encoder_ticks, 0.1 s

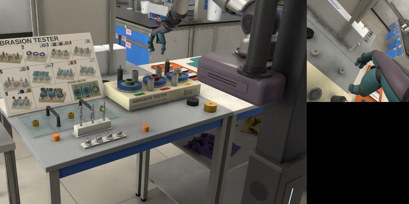R joints -2 66 -33 67 -98 -35 102, 733 -135 171, 1 -4 -100, 99 16 1, 53, tips 15 13 124, 24 80 126, 6 81 125, -10 41 66, -21 39 59. Torso joints 868. Base. Camera -577 876 584, 73 -56 -39, -59 -81 6
2027,2804,1671,2814,932,1653,3207,53,15,13,124,24,80,126,6,81,125,-10,41,66,-21,39,59,868,0,0,2048

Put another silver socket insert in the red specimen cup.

2020,2930,1638,2668,912,1691,3397,53,15,12,124,24,81,126,6,81,125,-10,40,66,-21,39,60,868,0,0,2048
